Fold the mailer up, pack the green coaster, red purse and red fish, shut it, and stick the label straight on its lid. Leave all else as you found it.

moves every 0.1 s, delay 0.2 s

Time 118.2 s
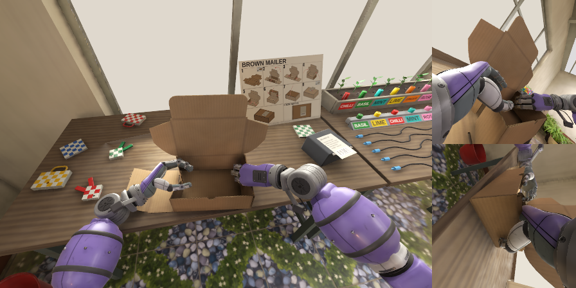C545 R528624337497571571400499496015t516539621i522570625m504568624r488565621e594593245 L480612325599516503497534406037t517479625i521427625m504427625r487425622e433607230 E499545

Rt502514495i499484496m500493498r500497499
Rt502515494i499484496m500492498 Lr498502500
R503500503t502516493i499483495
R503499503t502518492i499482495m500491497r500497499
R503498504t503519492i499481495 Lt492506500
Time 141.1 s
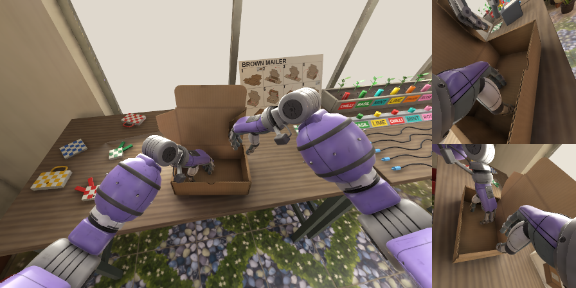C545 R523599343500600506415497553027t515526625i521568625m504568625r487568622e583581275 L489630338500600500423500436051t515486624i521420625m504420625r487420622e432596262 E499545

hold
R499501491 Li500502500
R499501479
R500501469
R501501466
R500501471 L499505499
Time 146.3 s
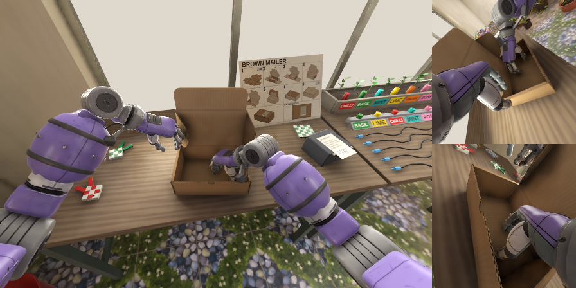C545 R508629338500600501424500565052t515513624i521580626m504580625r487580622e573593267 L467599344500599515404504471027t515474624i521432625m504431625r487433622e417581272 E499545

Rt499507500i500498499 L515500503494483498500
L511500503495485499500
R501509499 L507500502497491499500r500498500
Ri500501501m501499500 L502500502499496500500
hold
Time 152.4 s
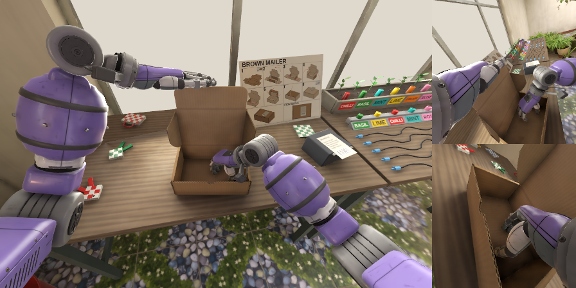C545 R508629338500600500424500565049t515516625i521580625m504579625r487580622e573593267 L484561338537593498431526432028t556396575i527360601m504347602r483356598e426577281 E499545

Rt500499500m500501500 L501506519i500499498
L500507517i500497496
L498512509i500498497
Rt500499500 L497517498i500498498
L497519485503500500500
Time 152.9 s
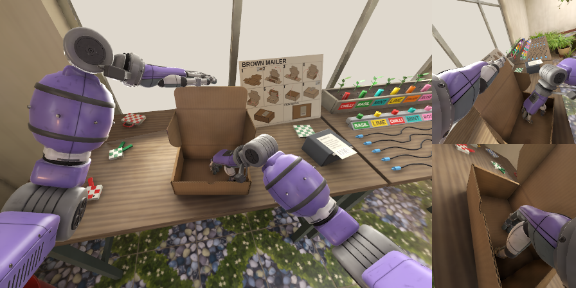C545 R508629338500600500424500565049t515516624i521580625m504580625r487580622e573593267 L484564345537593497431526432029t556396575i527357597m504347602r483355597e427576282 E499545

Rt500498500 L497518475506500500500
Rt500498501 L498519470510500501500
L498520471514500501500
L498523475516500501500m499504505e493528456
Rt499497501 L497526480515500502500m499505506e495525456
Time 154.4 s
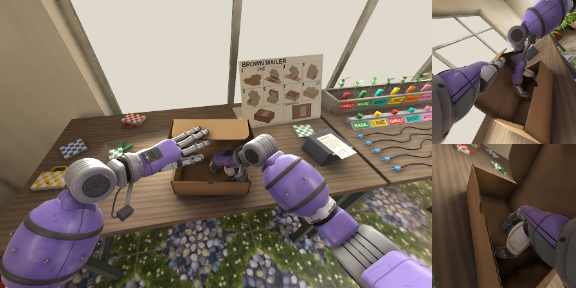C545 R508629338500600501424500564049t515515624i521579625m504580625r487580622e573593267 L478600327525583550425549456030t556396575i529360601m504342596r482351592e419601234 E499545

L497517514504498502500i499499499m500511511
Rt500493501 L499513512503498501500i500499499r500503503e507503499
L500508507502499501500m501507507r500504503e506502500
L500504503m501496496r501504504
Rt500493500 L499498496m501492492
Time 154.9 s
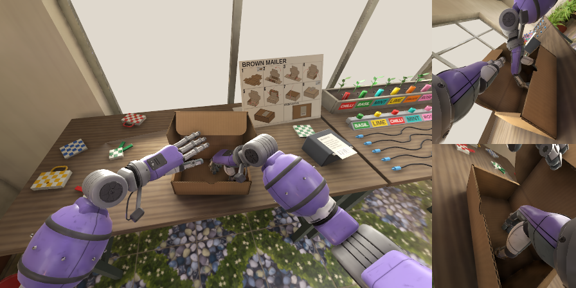C545 R508629338500600500424500565050t515515625i521580625m504579625r487580622e573593267 L477607333522578558425552459025t556396575i526356597m503356611r481354596e421602232 E499545

L497494489m501492492r501503503
Rt500492500 L494489483r501503504
L491486480
L489485478499500500500r500504504
L484485479498499500500r500499499
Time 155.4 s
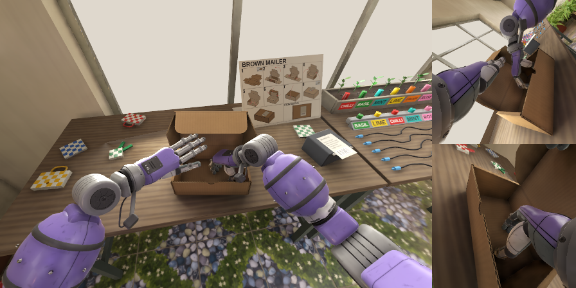C545 R508629338500600500424500565050t515514624i521580625m504579625r487580622e573593267 L474603326521578558425551459030t556396575i526356596m504347602r483357599e417601227 E499545

L472485485493495500500r500497497e484491488
Rt500492500 L461487493488491501500e484490498
L460489498486489501500
L465491501485488502500
Rm500501500 L473495504485488502500
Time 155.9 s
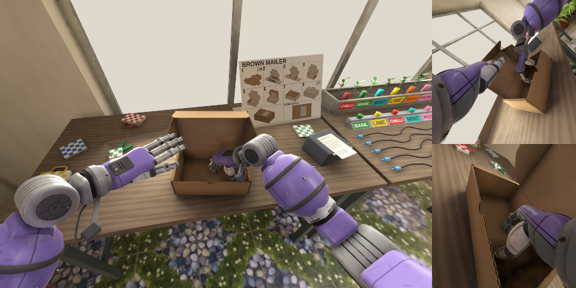C545 R508629338500600500424500565051t515514624i521580625m504579625r487580622e573593267 L458595319515586548430544443030t556396575i526356596m504347602r483355598e409595222 E499545

L477497506485488502500
L482499506485488502500
L485499506485488502500
L485499505485488501500
L486499503486488500500
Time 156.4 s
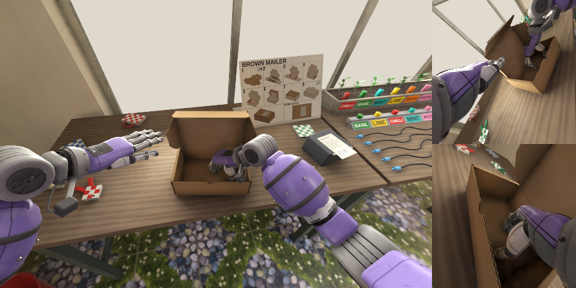C545 R508629338500600501424500565051t515514624i521580625m504580625r487580622e573593267 L446594320503597525444522420030t556396575i526356596m504347602r483355598e404591233 E499545

L488498502487489500500
Rt500492501i500500501 L491498503489490501500
L494499503491492501500
L496500502494494500500
L498500501497497500500
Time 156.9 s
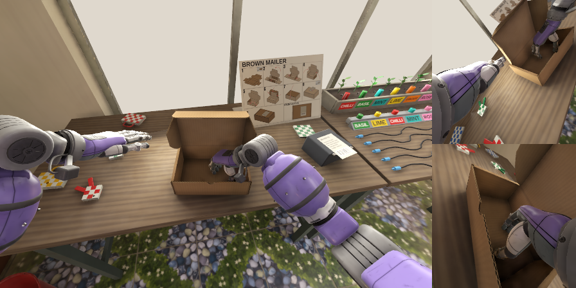C545 R508629338500600501424500565051t515514625i521579626m504580625r487580622e573593267 L440593321500600503461503408030t556396575i526356596m504347602r483355598e402587243 E499545

Rt500491500
hold
Ri499501499
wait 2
R503503497i501500500
R503496497t500488499i501503500m500503500r500504500
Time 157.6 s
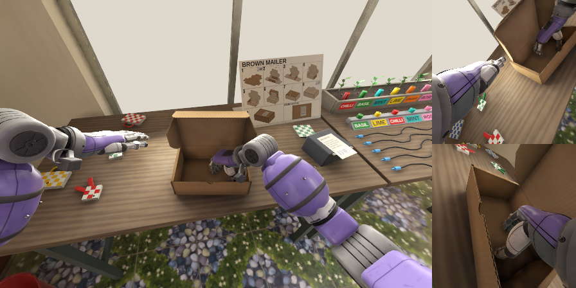C545 R508629338500600501424500565051t515514625i520580625m504580625r487580622e573593267 L439593321500600500463500407030t556396575i526356596m504347602r483355598e402586244 E499545

R503484498t500483498i501509500m500509500r500509500
R502471498500499500500t500490499i500514500m500514500r500514500
R505461495500498499500t500491500i500513500m500517500r500516500
R509454491500497498500t500492500i500513500m500517500r500516500
R516454486500496497500t500493500i500509500r500511500
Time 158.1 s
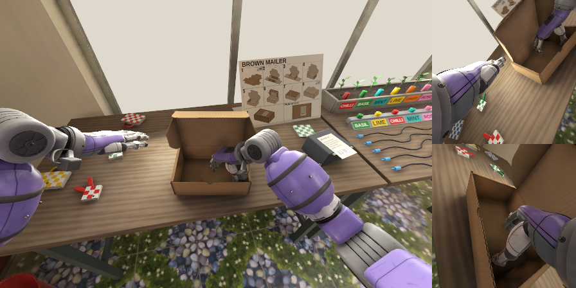C545 R509621337501600500423500564080t515497624i521592625m504592625r487592622e575591269 L439593321500600500463500407030t556396575i526356596m504347602r483355598e402586244 E499545

R522457482500496497500
R530465478500497497500i500503499
R537475476501499498500
R544489479501503500500
R549501484502508502500 L500500500
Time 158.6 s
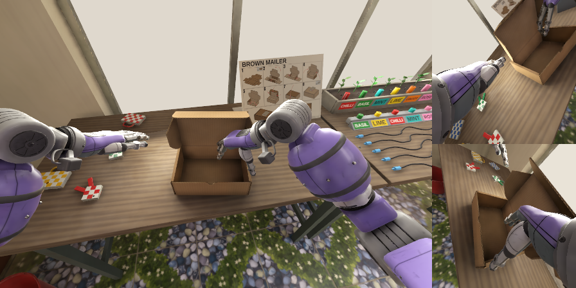C545 R520599328505600502420503559096t515489623i521603625m504606625r487606622e588584268 L439593321500600500463500407030t556396575i526356596m504347602r483355598e402586244 E499545

R550511492502511503500
R550517499502513503500
R547519509501515503500
R546520518499516503500
R542518525498515502500
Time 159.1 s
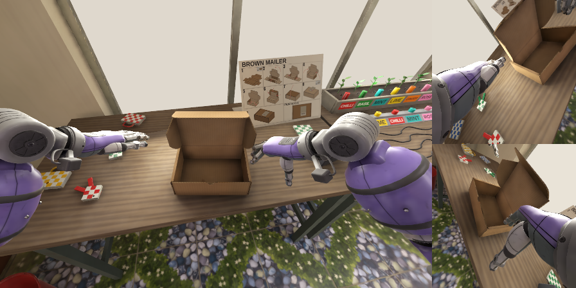C545 R546602323502600505431497573096t515489623i521602625m504606625r487606622e605582248 L439593321500600500463500407030t556396575i526356596m504347602r483355598e402586244 E499545

R539516530497514500500
R539514534497514500500
R538513535497513500500
R537513530499512499500
R533512524500510499500
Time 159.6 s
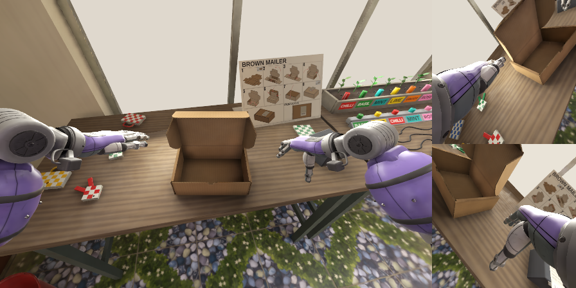C545 R568611338499600500453499588096t515489623i521602625m504606625r487606622e605581251 L439593321500600500463500407030t556396575i526356596m504347602r483355598e402586244 E499545

R527510516500508499500
R520507510501506500500
R511504505
hold
R500500500500500499500
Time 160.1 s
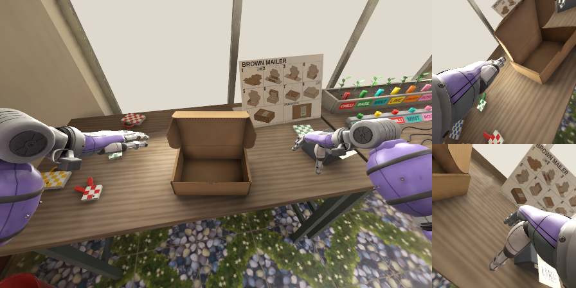C545 R583616347499600500467500595096t515489623i521602625m504606625r487606622e604581253 L439593321500600500463500407030t556396575i526356596m504347602r483355598e402586244 E499545

hold
B501500500
B507502500
B518507499
B531512498
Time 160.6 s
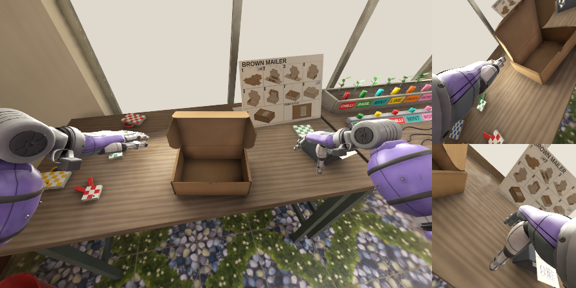C545 R583616348500600500467500595096t515489623i521602625m504606625r487606622e603581254 L439593321500600500463500407030t556396575i526356596m504347602r483355598e401586245 E499545

R498502503 B543516497
B552519497
B558521496
B559521496
B558521496
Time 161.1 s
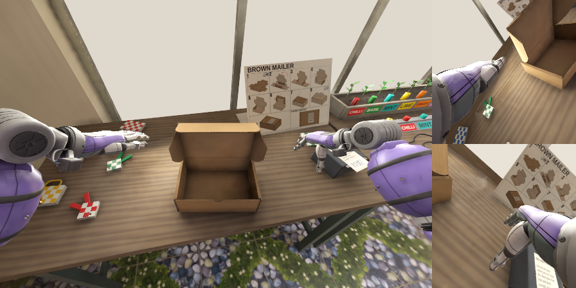C545 R583616348500600500467500595096t515489623i521602625m504606625r487606622e603581256 L439593321500600500463500407030t556396575i526356596m504347602r483355598e400586247 E499545

B553520497
B546517497
B535513498
B524508498
B511504499
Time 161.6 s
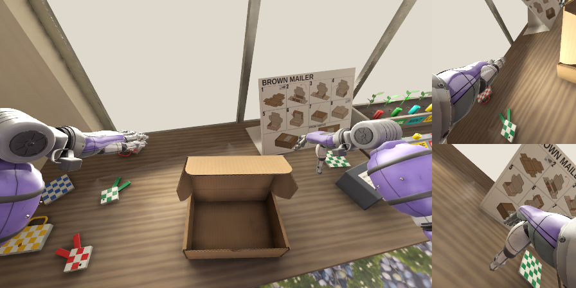C545 R583616347500600500467500595096t515489623i521602625m504606625r487606622e604581254 L439593321500600500463500407030t556396575i526356596m504347602r483355598e401586245 E499545

hold
hold
hold
hold
hold
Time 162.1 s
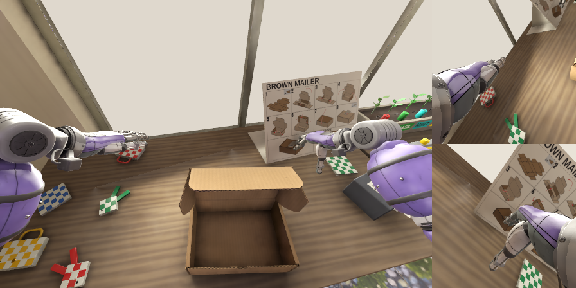C545 R583616348500600500467500595096t515489623i521602625m504606625r487606622e604581254 L439593321500600500463500407030t556396575i526356596m504347602r483355598e402586244 E499545

hold
hold
Lt501501500i500501501
Lt516514508i497508509m500516513r500505505
Lt523542526i493520518m499561523r501533520
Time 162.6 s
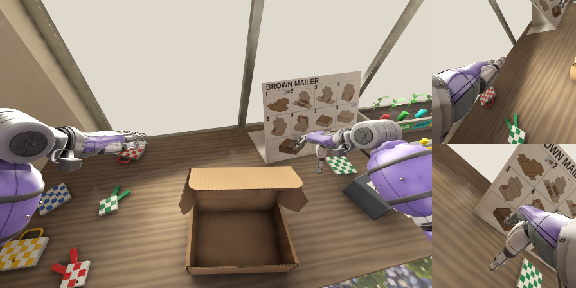C545 R583616347500600500467500595096t515489623i521602625m504606625r487606622e604581254 L439593321500600500463500407030t556396575i526356596m504347602r483355598e402586244 E499545

Lt506570542i491529522m501597497r504582513
Lt465588542i492527517m502585460r507595471
Lt445575524i496519510m502545454r506564452
Lt452547506m501511475r503521461
Lt477522497m501502493
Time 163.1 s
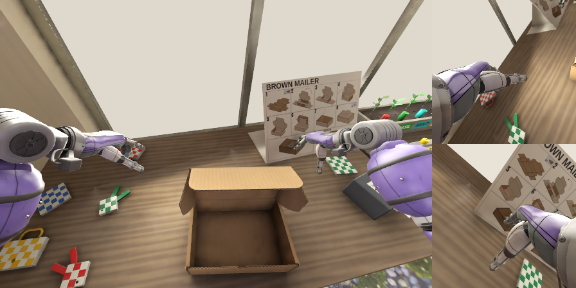C545 R583616347500600500467500595096t515489623i521602625m504606625r487606622e604581253 L439593321500600500463500407044t554479623i516388621m505452592r489453595e402586244 E499545

Lt490508498m500500495r500501494
Lt495503499m500500496r500499495
Ri498503499m500487500r500495500
Ri496504499m500462491r500474498
Rt500499500i495503499m501445468r502442478 Lt499500500
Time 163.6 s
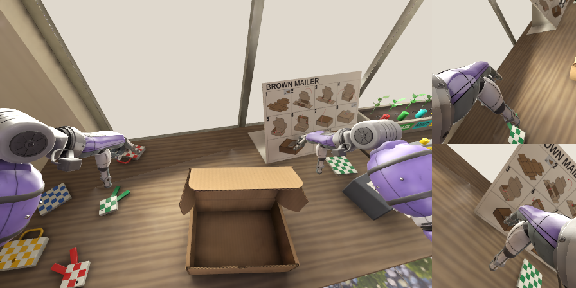C545 R583616347500600500467500595096t515489623i521602625m504605625r487606622e604581253 L439593321500600500463500407071t517512623i516396624m506456575r490460567e402586244 E499545

Ri496502499m502455454r503443453
Rm502479461r500467449
Rr501492472
Rm500499494r501499492
Rr501500496
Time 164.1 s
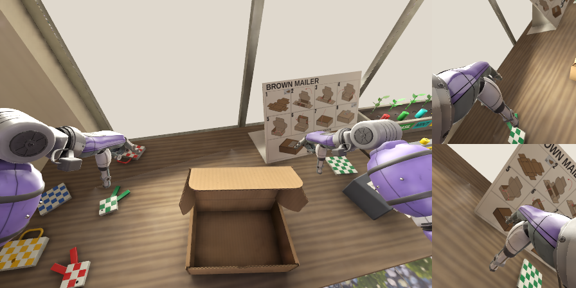C545 R583616347500600500467500595073t515488623i515606624m506544578r489540573e604581253 L439593321500600500463500407071t515512623i516396624m506456575r490459566e402586244 E499545

R505499501500501500500t500501500i500499500 L498501504t500496501i500504501
R516498502500503500500 L493505513500499500500t500490501i500510501
R530497504500506500500 L488509524500498500500t500489501i500505500
R543496505500508500500 L482513534500497500500t499494500i499502499
R549495506500509500500 L479515539500497500500i499499500
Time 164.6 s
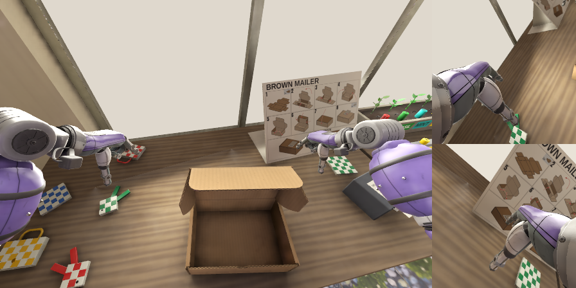C545 R587616348500600500470500596070t515489623i515605624m506543575r490540567e605579253 L437595324500600500464500407060t516505624i516404626m506456575r490459566e402586246 E499545

R551495507500509500500 L478515541500497500500t500494501i500507501m500500499r500500499
R549496507500509500500 L478515542501496501500t500498500i500502500r500501500
R545498506500509500500 L478515542501496501500t500493501i500506501m500500499r500500499
R536503504500507500500 L478516541501497500500t500488500i500511500m500500497r500500497
R523510502500505499500 L478515541501497500500t500501500i500499500m500500501r500500501
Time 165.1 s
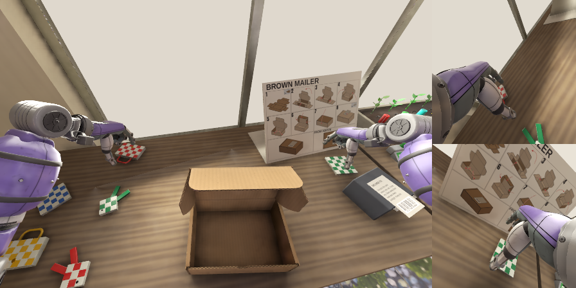C545 R613613351499600500486500599071t515489623i515605624m506543575r490540566e608573256 L426603346500600499470499405051t515498625i515408626m506456574r490460566e406583258 E499545

R511512501 L479516539501496501500t500506499i500495499
R504508501 L481517536501497501500m500500502r500500502
L485518528501498501500
L491518518501498500500
L495515509
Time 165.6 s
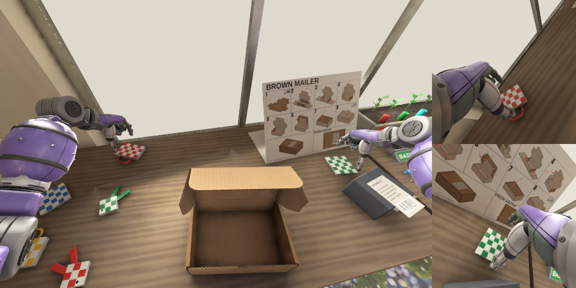C545 R622617352500600500492500600071t515489623i515605624m506543575r490540566e608573257 L415611366500600499475499403051t515499624i515408626m506456574r490460566e412577272 E499545

L498508503
hold
hold
hold
hold
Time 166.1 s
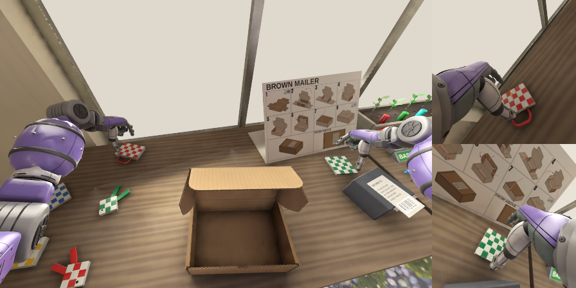C545 R622617352500600500492500600071t515489623i515605624m506543575r490540566e608573257 L413616369500600500476500403052t515499624i515407625m506456574r490460566e414576274 E499545

hold
R500500499
R500500498 L500499499
hold
hold
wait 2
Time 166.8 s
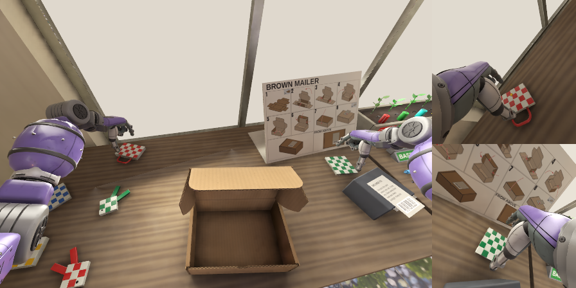C545 R622617352500600500492500600071t515489623i515605624m506543575r490540566e608573257 L413616369500600500476500403052t515499624i515407625m506456574r490460566e414577273 E499545

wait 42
R503514499
R505527499
R503530499
R501524500
R500517500
R500511500
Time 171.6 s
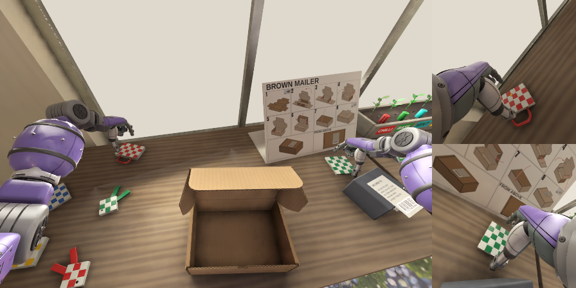C545 R623628351500600499492501600071t515489623i515605624m506543575r490540566e605576258 L413616369500600500476500403052t515499624i515407625m506456574r490460566e414577273 E499545

hold
hold
Rt500508502i500491502
Rt500513502i500486502
Rt500508502i500494502
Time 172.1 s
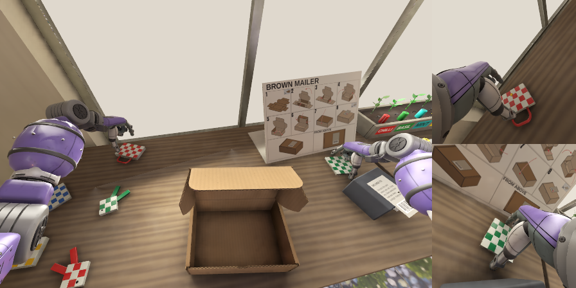C545 R623631351500600500492500600068t515490623i515603624m506543575r490540566e604577258 L413616369500600500476500403052t515499624i515407625m506456574r490460566e414577274 E499545

Rt500508501i500492501m500500498r500500498
Rt500511501i500488501m501500497r500500497
Rt500513501i500486501m501500497r500500497
R500503500500500500500m500500497r500500497
Rm500500497r500500497
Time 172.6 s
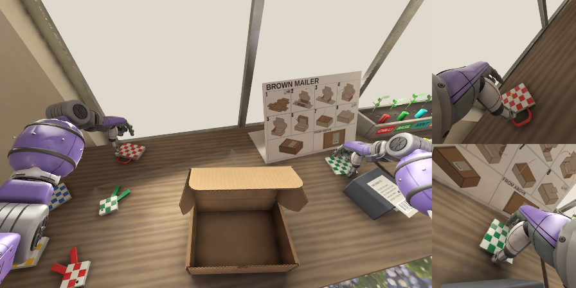C545 R623630352500600500492500600054t515500625i515593626m507543572r490540564e605577258 L413616369500600500476500403052t515499624i515407625m506456574r490460566e414577274 E499545

Rm500500497r500500497
R500503499m500500497r500500497
hold
Rm500500497r500501497 L500503500
L500514501500501500500
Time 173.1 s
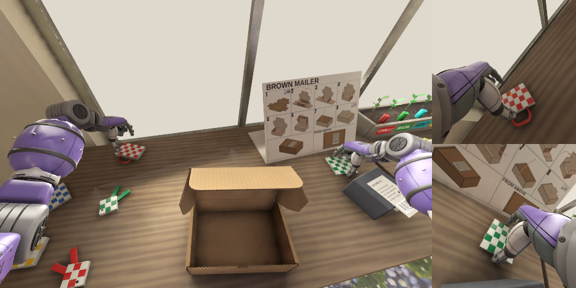C545 R623630352500600500492500600053t515500625i515593626m506544567r490540559e605577258 L413616369500600500476500403052t515499624i515407625m506456574r490460566e414577274 E499545

Rm500500497 L500526502500503500500
Rr499501499 L500529502
L500523501
Rm500501499r500501499 L500516500
L500511500
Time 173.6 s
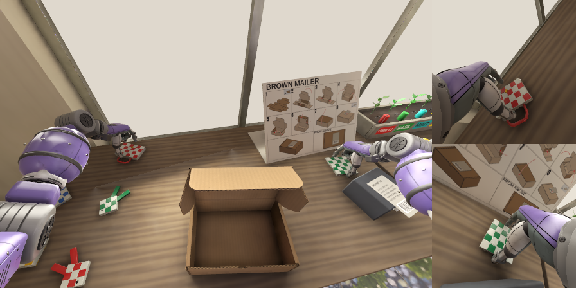C545 R623630352500600500492500600053t515500625i515593626m506544564r490542557e605577258 L413627369500600500474500404052t515499624i515407625m506456574r490460566e416578274 E499545

L501505500
hold
hold
L500500500t500496500i500502500
Lt500491500i500508500
Lt500489500i500511500
